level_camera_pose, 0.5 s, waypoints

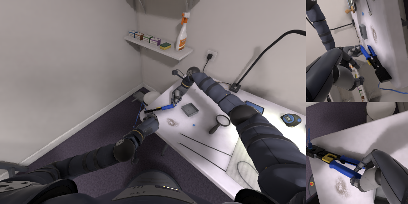R 133 520 423, -29 62 -73, -21 70 68, 6, tips 15 31 124, 16 59 125, 7 45 62, -10 42 56, -22 42 51. L -19 472 289, -12 42 90, -99 5 -16, 11, tips 15 -28 125, 15 -65 126, 6 -43 74, -10 -40 66, -21 -39 60. Base. Head 2 50. Camera 1323, 0 76 65, 100 0 0
R533630356471562427479570568006t500500500i500500500m500500500r500500500l500500500 L495618322488542590401505484011t500500500i500500500m500500500r500500500l500500500 B500500500 E500500

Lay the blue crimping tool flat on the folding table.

R535632352466574442474552581000t501511496i502488496l501499501 Li500499500
